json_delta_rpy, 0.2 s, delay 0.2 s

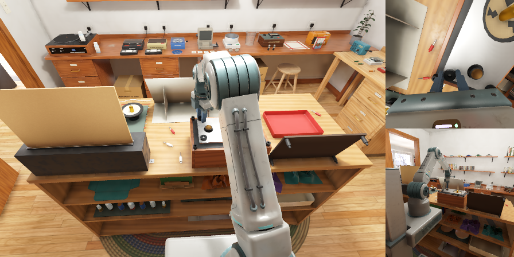R 640 74 168, 1 0 -100, -88 -47 0, 29. Base. Head -3 45. Camera -5 148 737, 71 -4 -70, -5 -100 0

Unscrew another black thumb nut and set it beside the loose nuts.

{"arm": {"position": {"x": -0.7, "y": 0.1, "z": 0.2}, "rotation": {"roll": -0.1, "pitch": 0.0, "yaw": 24.9}, "grip": 0.00}}
